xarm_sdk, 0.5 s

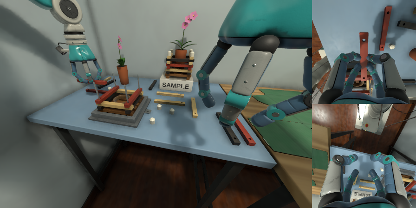R 301 -59 164, 1 0 -100, 50 86 1, 44, tips 0 -28 123, 28 0 123, 0 29 123, -28 0 123. L 508 369 97, 1 0 -100, 72 69 0, 20, tips 0 17 122, 17 0 121, 0 -17 122, -17 0 122. Base. Head 12 33. Camera 164 19 246, 82 18 -54, 22 -98 0
right.set_servo_cartesian([300.8, -58.9, 164.1, 179.5, 0.3, 149.7])
right.set_gripper_position(293)
right.move_thumb(0.0, -28.3, 123.3)
right.move_index(28.2, 0.0, 122.7)
right.move_middle(0.0, 28.6, 123.1)
right.move_ring(-28.3, 0.0, 123.0)
left.set_servo_cartesian([508.1, 368.5, 96.8, 179.8, 0.3, 134.0])
left.set_gripper_position(137)
left.move_thumb(0.0, 16.8, 121.6)
left.move_index(17.1, 0.0, 121.4)
left.move_middle(0.0, -17.0, 121.7)
left.move_ring(-16.8, 0.0, 121.8)
base.move(0.0, 0.0, 0.0)
head.move(12.5, 32.9)

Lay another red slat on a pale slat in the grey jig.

right.set_servo_cartesian([300.7, -58.8, 164.1, 179.5, 0.3, 149.7])
right.set_gripper_position(294)
right.move_index(28.8, 0.0, 122.7)
right.move_middle(0.0, 28.9, 123.2)
right.move_ring(-28.6, 0.0, 123.1)
left.set_servo_cartesian([455.5, 278.2, 156.2, 179.7, -0.1, 134.7])
left.set_gripper_position(38)
left.move_thumb(0.0, 4.3, 115.2)
left.move_index(-1.6, 0.0, 111.1)
left.move_middle(0.0, 3.3, 110.5)
left.move_ring(3.4, 0.0, 110.6)
head.move(12.4, 32.9)
